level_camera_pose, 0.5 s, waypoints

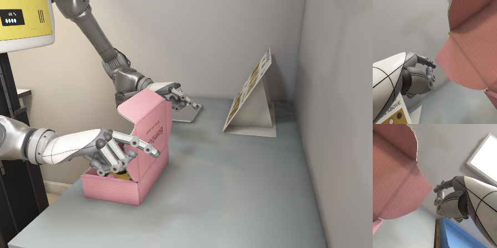R -117 295 466, 65 76 -4, 76 -65 -4, 0, tips 27 85 102, 31 118 131, 6 43 70, -11 41 64. L -18 308 826, 57 77 -29, -68 64 36, 0, tips 27 -85 102, 31 -119 131, 5 -43 70, -10 -41 63. Base. Camera 431, -1 38 93, 100 2 0
R471574366565576496576435496000t500500500i500500500m500500500r500500500 L496577457557577471432564536000t500500500i500500500m500500500r500500500 B500500500

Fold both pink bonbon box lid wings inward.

R468578373564576496576435496000i500500499m500500499 L490577452m500500499
